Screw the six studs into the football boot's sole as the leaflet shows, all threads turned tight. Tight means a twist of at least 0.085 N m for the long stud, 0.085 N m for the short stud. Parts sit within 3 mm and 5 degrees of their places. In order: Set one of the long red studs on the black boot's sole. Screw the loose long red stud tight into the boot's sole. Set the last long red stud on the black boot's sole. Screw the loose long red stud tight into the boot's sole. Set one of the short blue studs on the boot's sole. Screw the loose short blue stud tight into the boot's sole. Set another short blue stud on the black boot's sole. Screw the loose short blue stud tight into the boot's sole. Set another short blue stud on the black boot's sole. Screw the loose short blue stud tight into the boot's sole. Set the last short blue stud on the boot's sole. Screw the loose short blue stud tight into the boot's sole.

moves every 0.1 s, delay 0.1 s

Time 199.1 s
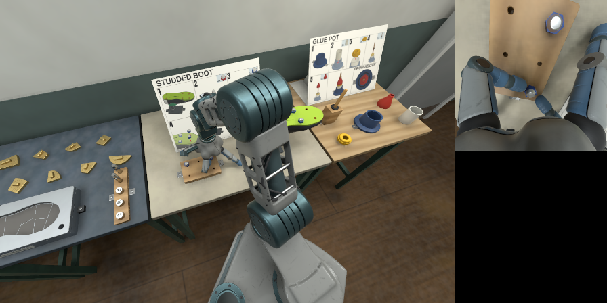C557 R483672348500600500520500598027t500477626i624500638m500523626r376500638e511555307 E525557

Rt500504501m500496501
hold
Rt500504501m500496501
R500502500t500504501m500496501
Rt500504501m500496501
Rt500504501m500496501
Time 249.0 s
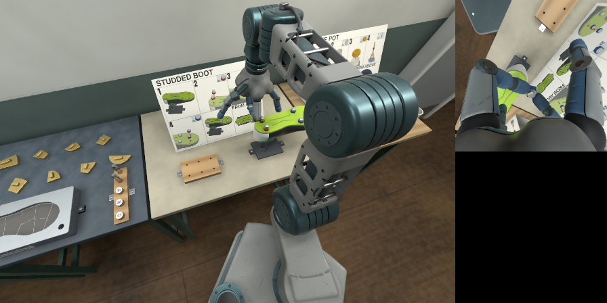C557 R524613363499600500489500599014t500483627i599500655m500517626r402500655e545546294 E525557

R553500518500513499500
R552502518500513499500
R552505518500513500500
R552508518500514500500
R552511518500514499500
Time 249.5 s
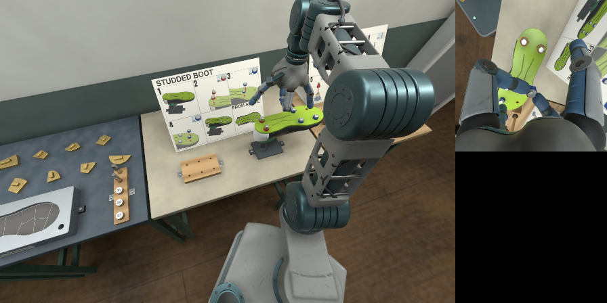C557 R552614373499600500512501599014t500483627i599500655m500517626r402500655e554548302 E525557

R550515517501513499500
R544519515501511500500
R535522512501507500500
R523521508501503500500
R511516504500501499500
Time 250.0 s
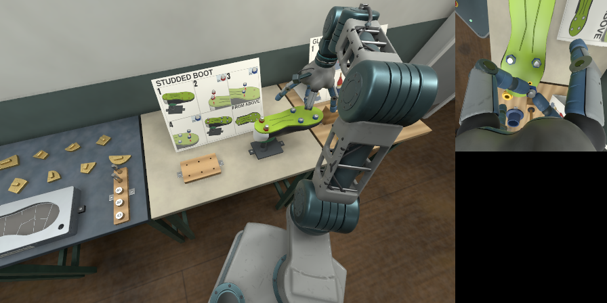C557 R574623381499600500531500595014t500483627i599500655m500517626r402500655e563551310 E525557

R504510501
hold
R500501500
hold
hold
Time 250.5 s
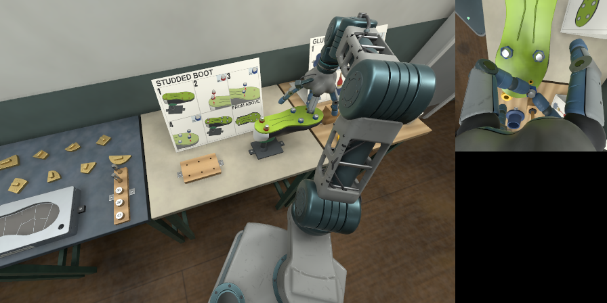C557 R576627381500600500531500595014t500483627i599500655m500517626r402500655e563552311 E525557

R500505499
R500510499
R501511499
R500509500
R500506500
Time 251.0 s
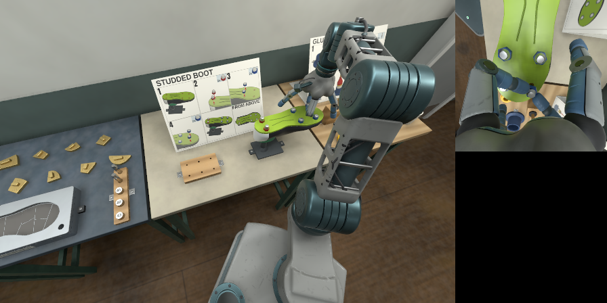C557 R576631381500600500531500595014t500483627i599500655m500517626r402500655e563552312 E525557

R500504500
R500503500
R500503500501503500500
R500502500501516500500
R500501500500527500500
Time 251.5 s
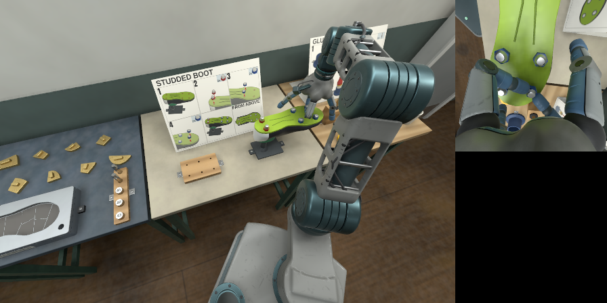C557 R576633381500600501540499592014t500484627i599500655m500516626r402500655e563552312 E525557

R500501500499521500500
R500500500500509500500
hold
hold
R500499500i499500500m500498499
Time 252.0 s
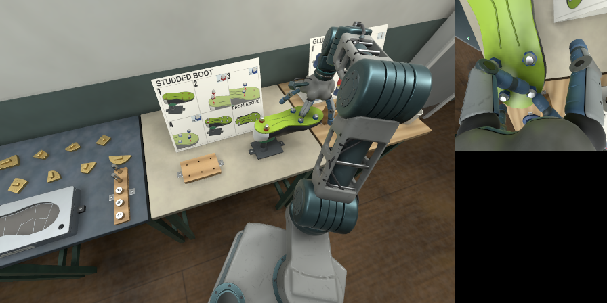C557 R576633381500600500556500583014t500484627i599500655m500516626r402500655e562552312 E525557

R500496500t500501500m500499500
R500489500t500499500i501500500m500501500
R500481500t500497500i501500500m500503500
R500476499t500491500i507500497m500508500r494500497
R500475500i513500492m500508500r486500492
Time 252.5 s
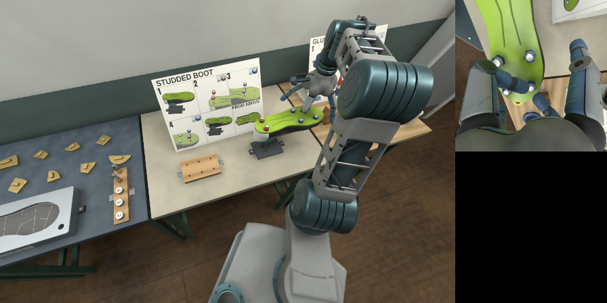C557 R576626381500600500556500583020t500480627i601500655m500519627r402500655e562551310 E525557

R500478500i514500491m500506500r485500491
R500483501t500498501i512500492r486500491
R500491501i512500491m500501501r488500492
Ri511500491r491500493
Rr492500493
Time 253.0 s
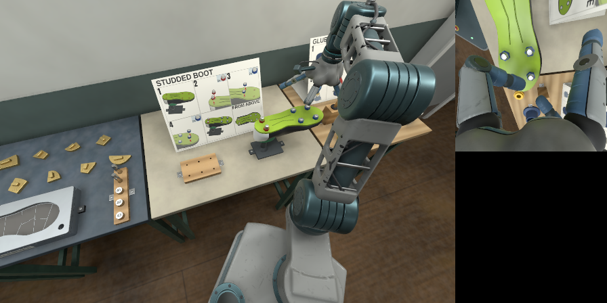C557 R576619381500600500556500583031t500475628i619500642m500525627r381500643e562551310 E525557

hold
hold
Rt500498504i500500501m500502504r500500499
Rt500485519i492500507m500515519r507500506
Rt500464529i481500513m500541530r518500513
Rt500444525i474500516m500556526r526500516
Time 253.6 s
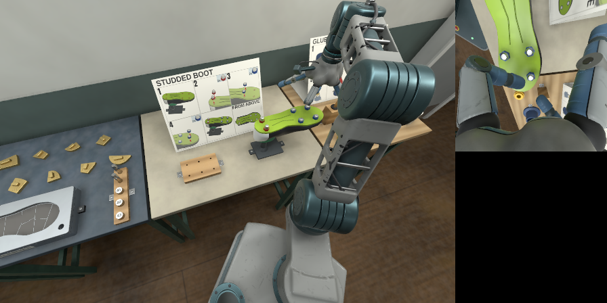C557 R576619381500600500556500583046t500467640i620500642m500532638r380500642e562551310 E525557

Rt500450512i477500513m500550514r524500513
hold
Rt500485498m500519498
hold
Rr501500501
